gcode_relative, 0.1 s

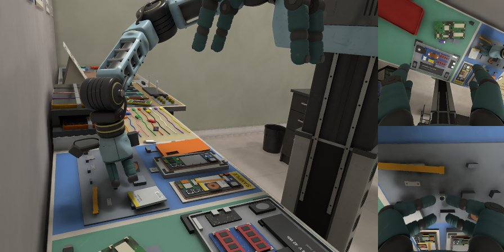R 434 -282 14, -17 6 -98, -35 -94 0, 14, tips 19 -15 109, 19 15 109, -19 15 109, -19 -15 109. L 449 22 350, 0 0 -100, 0 -100 0, 112, tips 19 66 131, 19 -66 131, -19 -66 131, -19 66 131. Base. Camera 726 201 356, -68 -66 -32, -71 70 7

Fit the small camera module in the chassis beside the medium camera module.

T1 G91 G1 X0.0 Y0.0 Z0.0 A0.0 B0.0 C0.0 S4.4
